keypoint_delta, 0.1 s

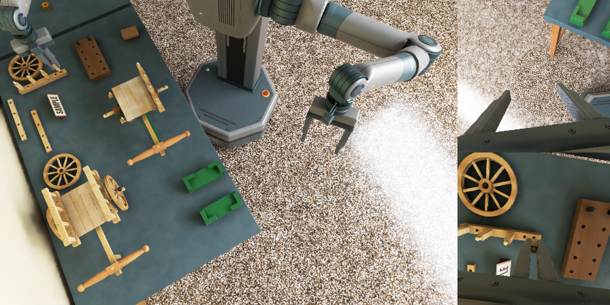R -718 1065 725, 0 100 0, 88 0 48, 12. L 292 916 330, -2 95 -30, -90 11 41, 100. Base. Camera 1136, 0 95 31, 100 0 0

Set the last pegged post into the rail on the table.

R500512500509501506489501495 L500500500500500500500500500 B500500500
